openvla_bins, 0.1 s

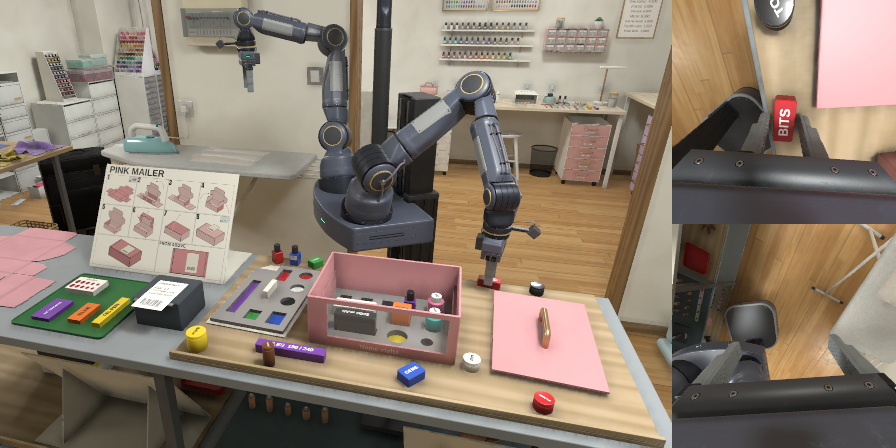R -312 -492 1686, 0 92 40, -27 -38 88, 110. L 403 138 1234, 0 92 40, -44 36 -82, 36. Base. Camera 655, 0 -92 -40

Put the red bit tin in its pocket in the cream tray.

128 128 128 128 128 128 255 129 128 128 128 128 128 84 128 128 128
